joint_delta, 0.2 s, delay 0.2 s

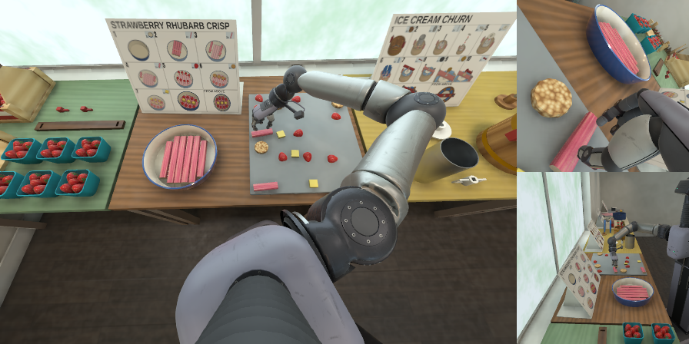R joints 92 72 75 100 -58 -55 -63, 458 -215 55, 0 0 -100, 24 97 0, 19, tips 13 17 104, 13 61 105, 5 37 62, -8 34 55. Torso joints 711. Base. Head -26 67. Camera 103 -28 580, 35 -17 -92, -44 -90 0

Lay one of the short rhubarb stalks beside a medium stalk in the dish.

R490496495496499512492521t500483500i500517500m500500500r499500500 B500500500 E500499
